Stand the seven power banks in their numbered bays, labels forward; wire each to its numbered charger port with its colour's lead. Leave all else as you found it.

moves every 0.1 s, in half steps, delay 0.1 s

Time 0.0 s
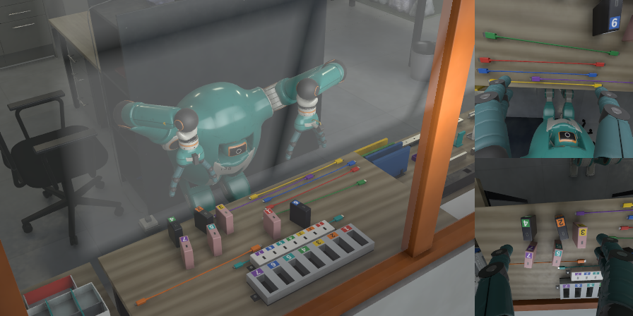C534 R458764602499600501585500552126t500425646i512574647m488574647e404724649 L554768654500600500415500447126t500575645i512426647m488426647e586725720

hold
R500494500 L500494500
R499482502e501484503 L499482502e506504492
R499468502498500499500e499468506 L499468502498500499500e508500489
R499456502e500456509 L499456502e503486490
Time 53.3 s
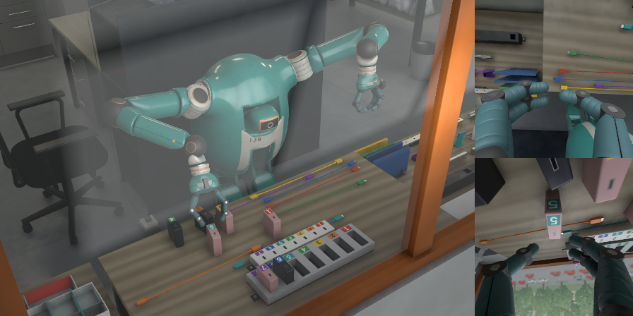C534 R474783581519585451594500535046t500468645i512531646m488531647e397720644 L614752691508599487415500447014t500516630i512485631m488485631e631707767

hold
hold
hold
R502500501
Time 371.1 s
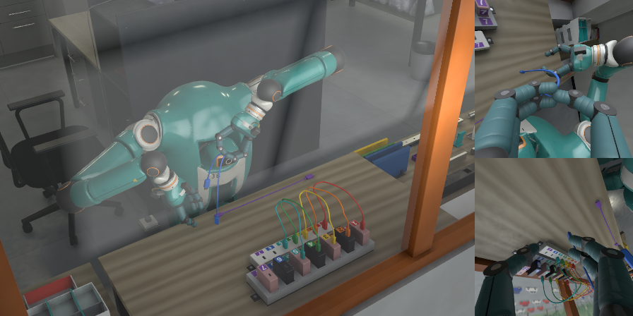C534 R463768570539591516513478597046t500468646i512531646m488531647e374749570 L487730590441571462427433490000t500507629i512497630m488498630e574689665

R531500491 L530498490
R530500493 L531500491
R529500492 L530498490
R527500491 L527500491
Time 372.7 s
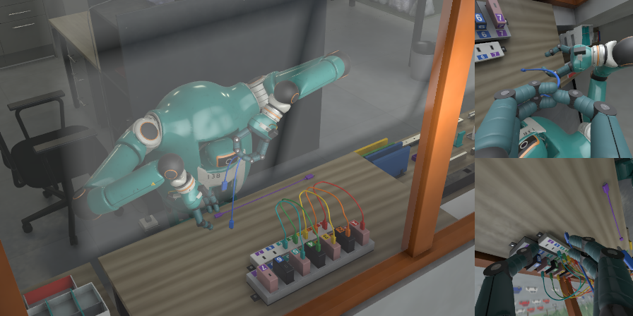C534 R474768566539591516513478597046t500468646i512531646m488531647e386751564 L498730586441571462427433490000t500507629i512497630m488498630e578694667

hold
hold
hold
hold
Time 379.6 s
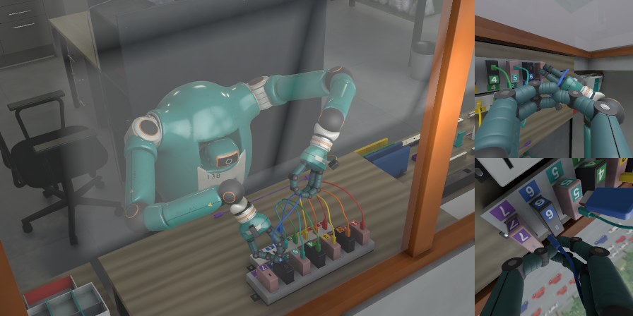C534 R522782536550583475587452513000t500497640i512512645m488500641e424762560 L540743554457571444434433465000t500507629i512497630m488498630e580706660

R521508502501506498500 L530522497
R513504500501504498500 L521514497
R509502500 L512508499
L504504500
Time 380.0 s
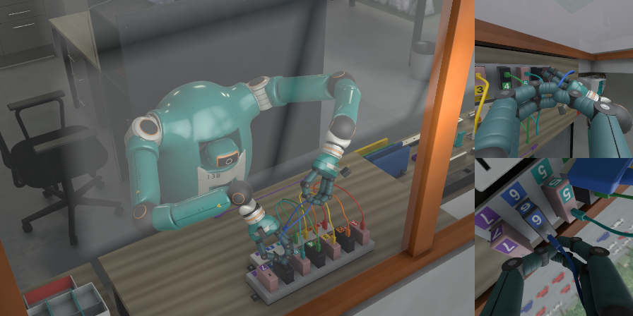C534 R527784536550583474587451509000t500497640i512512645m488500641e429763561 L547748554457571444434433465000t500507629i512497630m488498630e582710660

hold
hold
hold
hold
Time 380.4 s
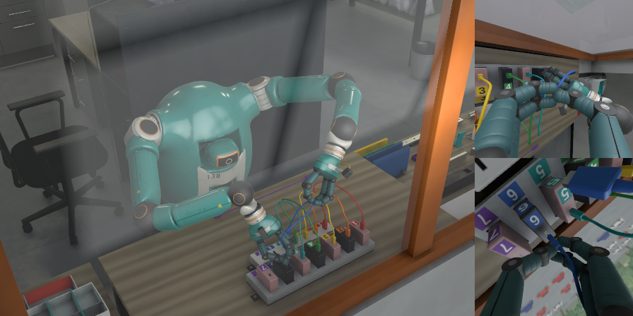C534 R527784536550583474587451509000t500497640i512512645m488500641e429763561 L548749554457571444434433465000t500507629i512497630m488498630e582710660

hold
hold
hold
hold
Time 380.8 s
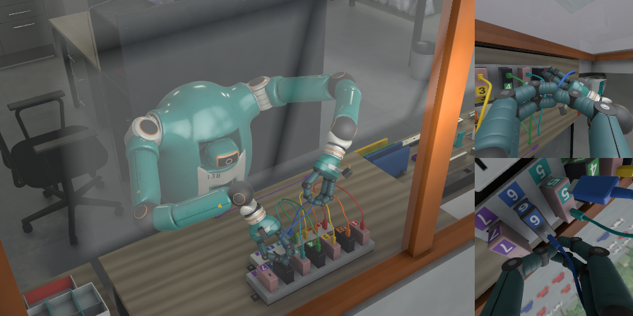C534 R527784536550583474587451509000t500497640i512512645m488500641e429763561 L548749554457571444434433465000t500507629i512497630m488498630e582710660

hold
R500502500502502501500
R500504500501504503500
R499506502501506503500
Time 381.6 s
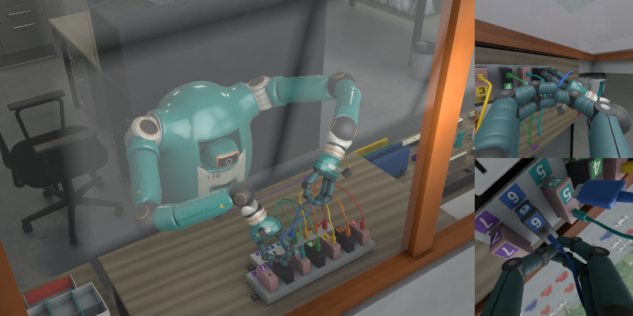C534 R527786536548584473587452505000t500497640i512513645m488500641e430764562 L547749554457571444434433465000t500507629i512497630m488498630e582710660

R500508500 L501502498
R500508500
hold
hold
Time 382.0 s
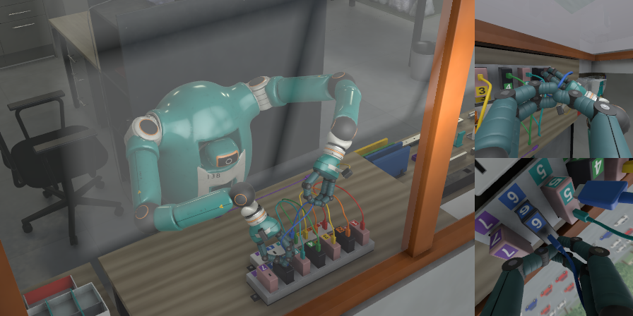C534 R527786536548583473587451505000t500498640i512513645m488500641e430764562 L547749554457571444434433465000t500507629i512497630m488498630e582711660

R500510500
R500514500502500501500
R500520500503500499500
R498526499504500497500
R499530497
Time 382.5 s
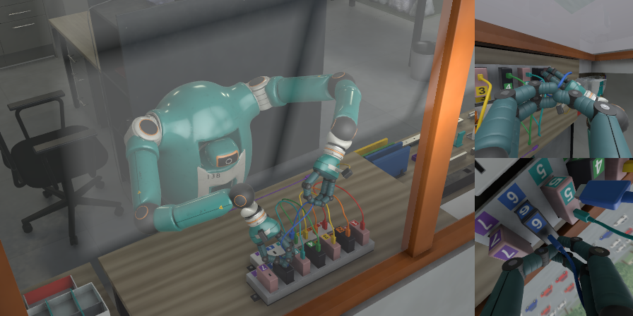C534 R527787536549583473587451505000t500498640i512513645m488500641e429765562 L547749554457571444434433465000t500507629i512497630m488498630e582711660

R499532497503500499500
R501534498503500499500
R501532498i500467483m500484490
hold
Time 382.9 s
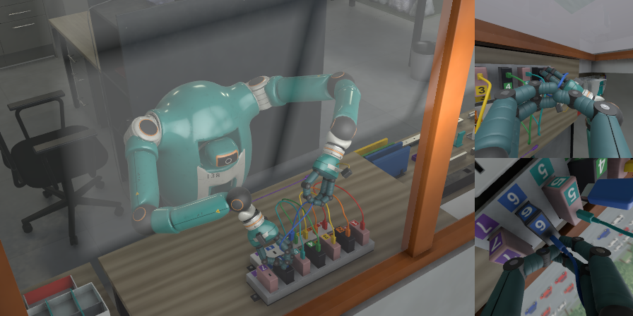C534 R526789536552581474585447504000t500501637i512516646m488499641e427767563 L547749554457571444434433465000t500507629i512497630m488498630e582711660

R503530499
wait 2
Rt500520487
R503526499
R503522499502500505500
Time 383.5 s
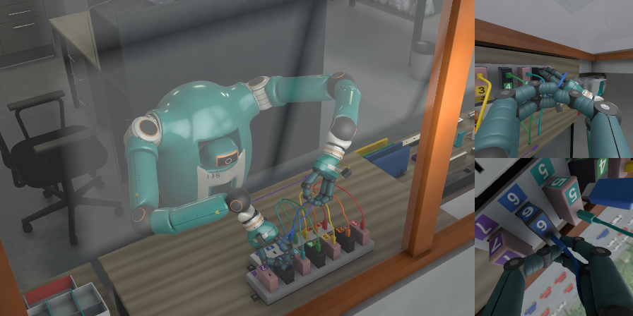C534 R526789536552581474585447505000t500502637i512517647m488499640e427767562 L547749554457571444434433465000t500507629i512497630m488498630e582711660

R504518500503500508500
R504512500
R504508500
R504504500t500511493i500474488m500493496
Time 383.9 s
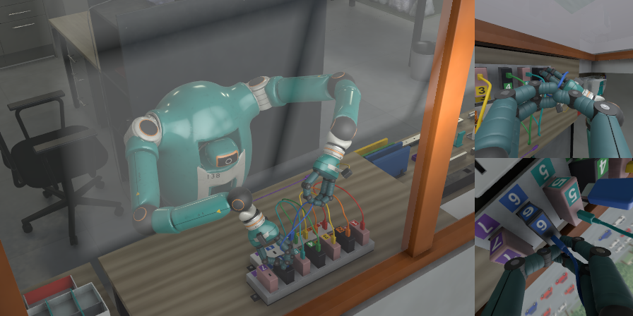C534 R526789536550583475586449504000t500502638i512516647m488499640e428766562 L547749554457571444434433465000t500507629i512497630m488498630e582711660

R502502501t500492503i500492496m500510503
R502502501499500502500t500477507i500504500m500522506
R503502499t500476507i500507500m500523506
R500498500i500508501m500519505
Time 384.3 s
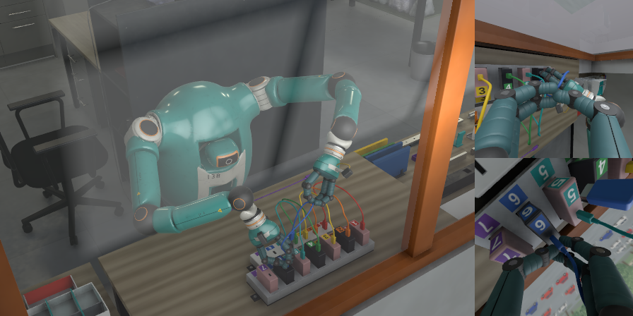C534 R527789536549583475587451504000t500496640i512516646m488505642e429766562 L548749554457571444434433465000t500507629i512497630m488498630e582711660

R497498501t500486503i500505500m500508501
R497496501t500488503i500501500m500502500
R497488505t500488503
R495474513t500499501
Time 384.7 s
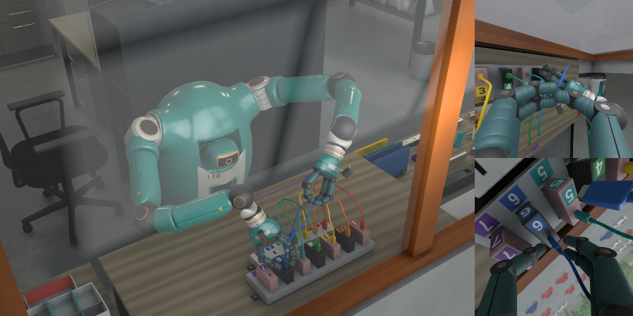C534 R527787536549584474587451504028t500477645i512522647m488522647e429765562 L548749554457571444434433465000t500507629i512497630m488498630e582711660

R490470524t500499500i500504500m500504500 L499500502501498503500
R485470530500498500500 L496502503504496506500
R479470532499492502500t500498500i500505500m500505500 L493504501509492509500
R475474532498486504500t500495500i500507500m500506500 L488502501514484516500e493488496
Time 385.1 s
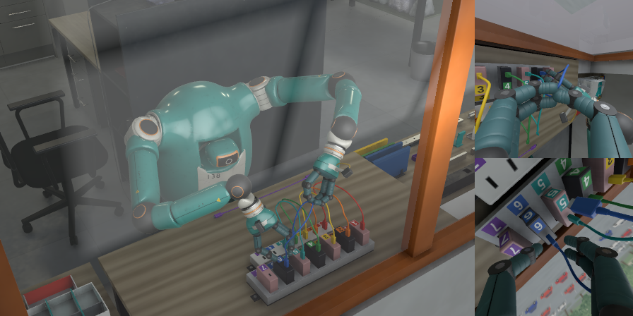C534 R525781541549583474587451505034t500473646i512524647m488525647e428763561 L547749554457571444436432464000t500507629i512497630m488498630e582710660

R471476530496480504500t500495500i500505500m500505500 L485500503520478523500
R469480520493474505500 L481502506526472529500
R470482511492468507500 L477502506530468533500
R469482504494464508500 L474502507533464537500
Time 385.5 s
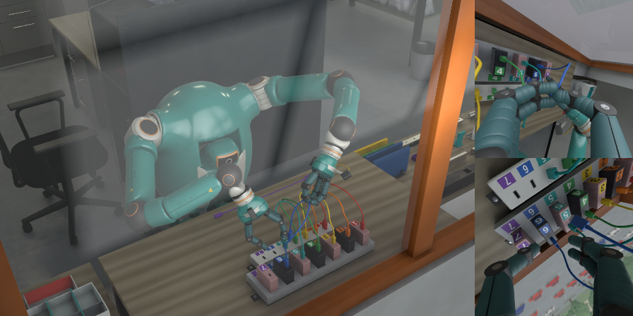C534 R518775547550584478586454520045t500469646i512530647m488530647e423760560 L544749555454571447455430445000t500507629i512497630m488498630e581708659

R468482502492464507500 L474502507536462540500
R470484503492464507500 L473500509535462542500
R470484503491464509500 L473500509536460540500
R470482501491464509500 L476502508534462540500
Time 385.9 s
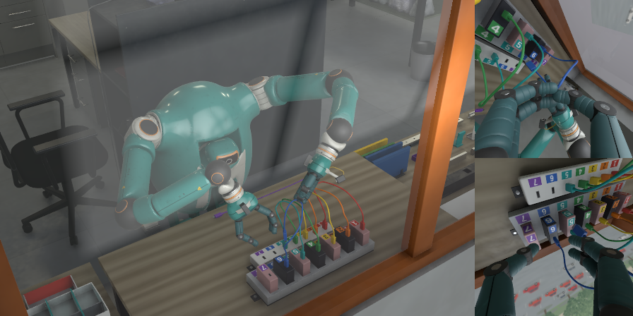C534 R511771549550586487580460546045t500468646i512531647m488531647e417757559 L538749556447569451495440420000t500507629i512497630m488498630e580707659

R470482503492464507500 L473502509534462540500
R470484503492464507500 L476502508536462540500e497488505
R470484503492464507500 L473500509536462540500
R470484501492466507500 L473500509536462540500
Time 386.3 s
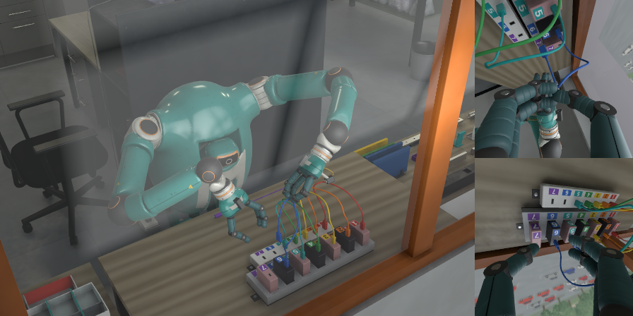C534 R505767549548588495566468568045t500468646i512531647m488531647e412753558 L532749558440565452535467412000t500507629i512497630m488498630e579705659

R474486503492468507500 L473502509534462540500
R479488501493474505500 L474500507531464536500
R484490501496480504500 L476500508529468535500
R488494501496486503500 L481502506524474528500
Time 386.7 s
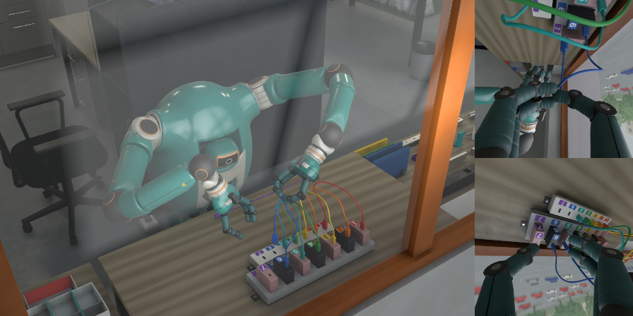C534 R498763550544590501547476585046t500468646i512531647m488531647e409749558 L525748560436558450566508425000t500507629i512497630m488498630e579702661

R493496501496492503500 L487502504519480521500
R497500501499496502500 L492500503512486515500
R500500500 L495500502508492511500
hold
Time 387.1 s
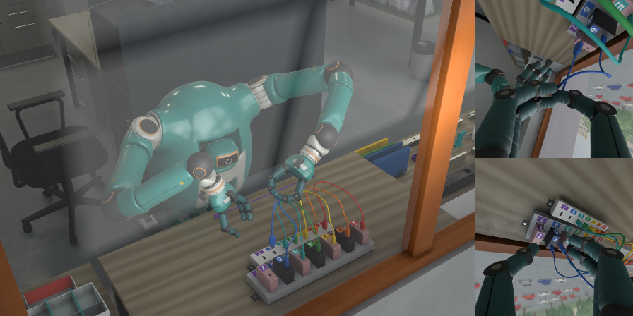C534 R497763550543590502543478588046t500468646i512531647m488531647e409749558 L522748561435555448573526437000t500507629i512497630m488498630e579701662

hold
hold
hold
hold
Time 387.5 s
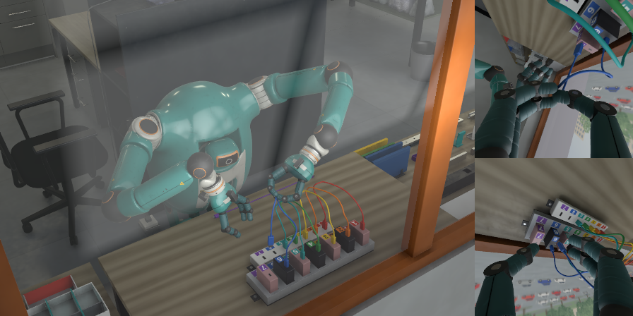C534 R497763550542591502543478588046t500468646i512531647m488531647e409749558 L522748561434554448573529438000t500507629i512497630m488498630e580702662

hold
L500500500500498500500
hold
R503502499
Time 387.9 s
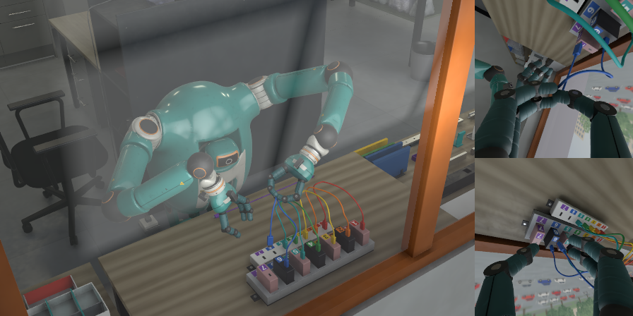C534 R497763550542591502543478588046t500468646i512531647m488531647e409749558 L522748561434554447573529438000t500507629i512497630m488498630e580701662

R507506499498496499500
R515510497496488498500
R526516493495482497500
R536520491493478496500
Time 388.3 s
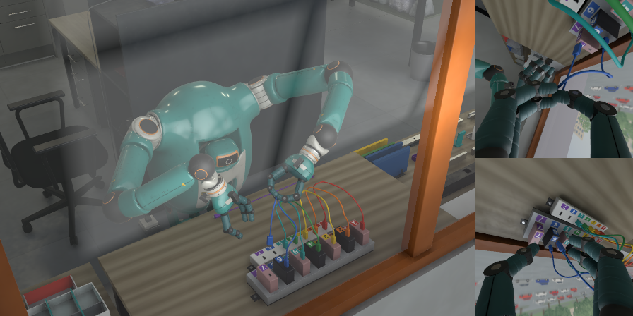C534 R499764550543590503539479590046t500468646i512531647m488531647e410749558 L522748561434554447573529438000t500507629i512497630m488498630e580701662

R543524490493474496500
R547528495495476497500
R547528501495484497500
R543526504496492498500
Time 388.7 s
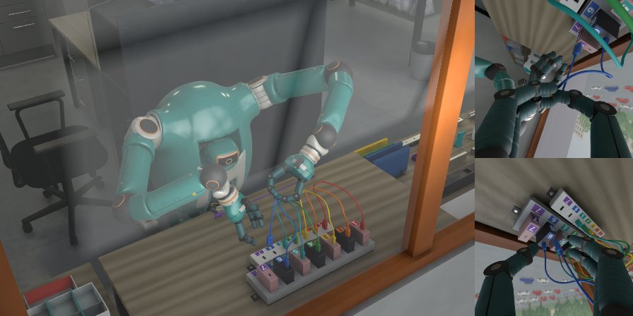C534 R508769548544589507521482596046t500468646i512531647m488531647e418752558 L522748561435554447573529438000t500507629i512497630m488498630e580701662

R537524507
R530520506
R520514505
R510506503
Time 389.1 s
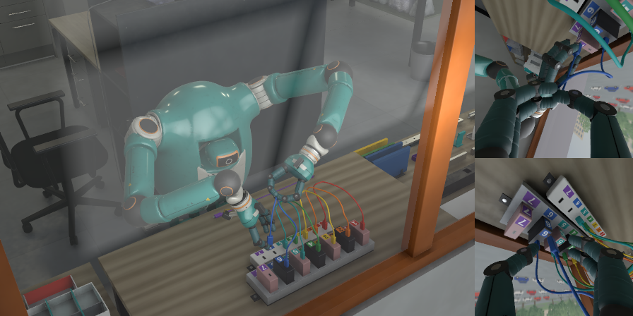C534 R516774549544589507517483597046t500468646i512531647m488531647e424754558 L522748561434554447573529438000t500507629i512497630m488498630e580701662

hold
hold
hold
R500502500
hold
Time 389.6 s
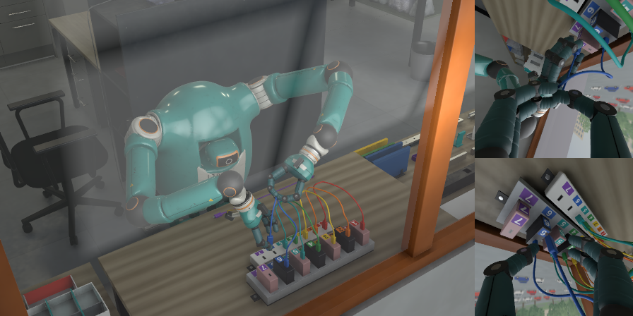C534 R517775550545589507518484597046t500468646i512531647m488531647e425755559 L522748561434554447573529438000t500507629i512497630m488498630e580701662

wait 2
R501498498t500509500i500491500m500492500
R499498497502500501500t500506500i500495500m500495500
Rt500506500i500495500m500495500
Rt500506500i500495500m500495500
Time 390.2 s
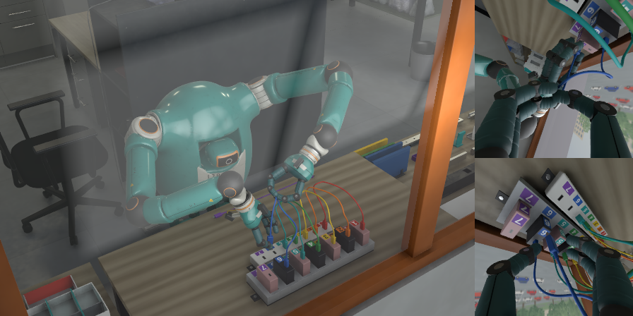C534 R517775549544589507518483597035t500473646i512526647m488526647e425754559 L522748561434554447573529438000t500507629i512497630m488498630e580701662

Rt500506500i500495500m500495500
Rt500506500i500495500m500495500
Rt500506500i500495500m500495500
Rt500506500i500495500m500495500
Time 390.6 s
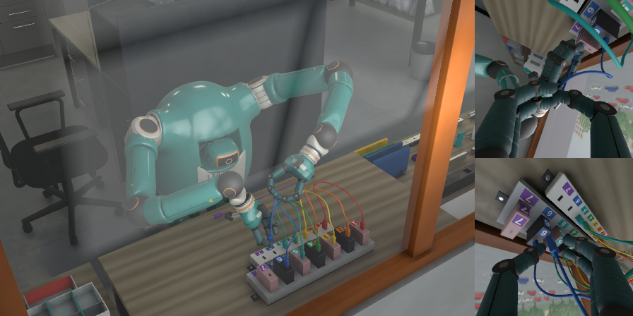C534 R517775549544589508518483597024t500480646i512521647m488521647e425754559 L522748561434554447573529438000t500507629i512497630m488498630e580701662

Rt500506500i500495500m500495500
Rt500506500i500495500m500495500
Rt500506500i500495500m500495500
Rt500506500i500495500m500495500
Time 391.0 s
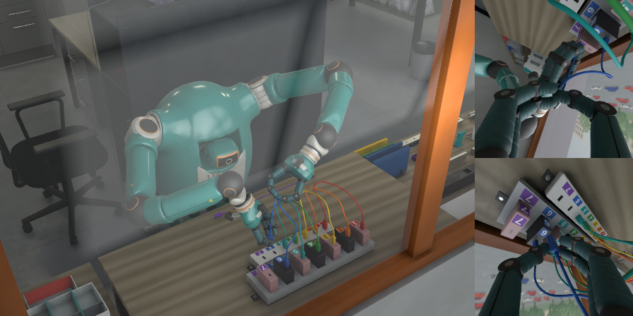C534 R517775549544589508518483597012t500487646i512515647m488516647e425754559 L522748561434554447573529438000t500507629i512497630m488498630e580701662

Rt500506500i500494500m500495500
Rt500501500i500499500m500495500
Rt500500499m500494500
Rm500494500
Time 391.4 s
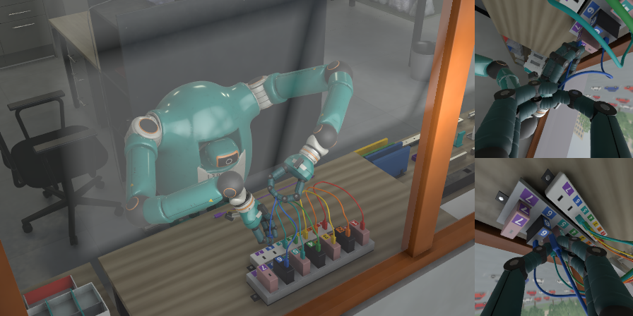C534 R517775549544589508518483597003t500491647i512512648m488511647e425754559 L522748561434554447573529438000t500507629i512497630m488498630e580701662

Rt500509496i500492497m500495498
Rt500525487i500480491m500485492
Rt500536475i500470483m500476484
Rt500537471i500466479m500474483
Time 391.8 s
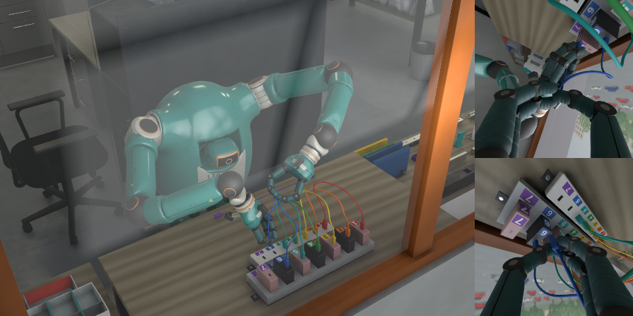C534 R517775549544589508518483597000t500494645i512512647m488505646e425754559 L522748561434554447573529438000t500507629i512497630m488498630e580701662

Rt500533475i500468482m500478486
Rt500527481i500471485m500484491 Li500511494
Rt500523485i500474487m500487493
hold
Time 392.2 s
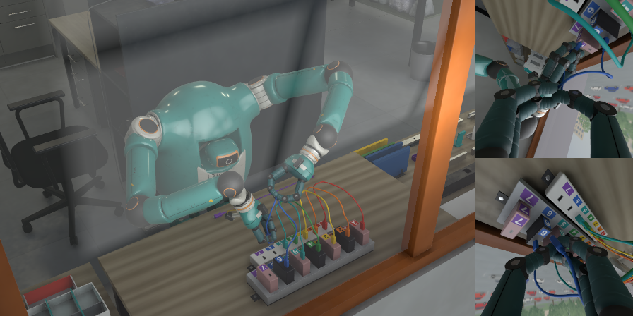C534 R517775549544589508518483597000t500497643i512514647m488500643e425754559 L522748561434554447573529438000t500507629i512497630m488498630e580701662

Li500510494
Lt500495495i500503497m500501497
Lt500510501i500488500m500487500
Lt500519500i500479500m500477500
Lt500522501i500476501m500477501
Lt500514501i500485501
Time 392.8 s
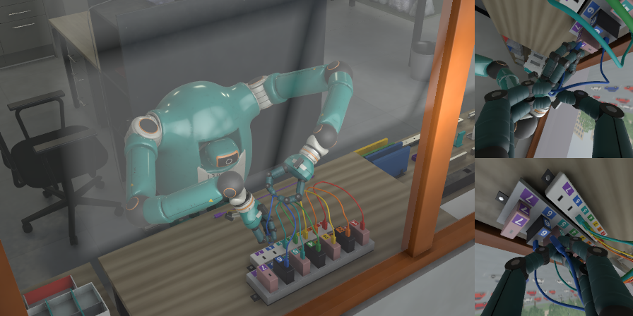C534 R517775549544589508518483597000t500497643i512514647m488500643e425754559 L522748561434554447573529438024t500522630i512480630m488480630e580701662

Lt500505500m500494500
Lm500498500
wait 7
L502500501
L503498504
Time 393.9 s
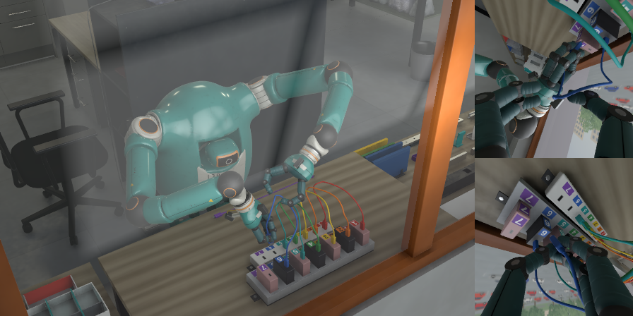C534 R517775549544589508518483597000t500497643i512514647m488500643e425754559 L522748561434554447573529438036t500527630i512474631m488474631e580701662

R497500501500504500500 L511492510
R491502504503510499500 L519484516
R482504509506522501500 L528476523501502498500
R474506511510532503500 L535470529499504497500
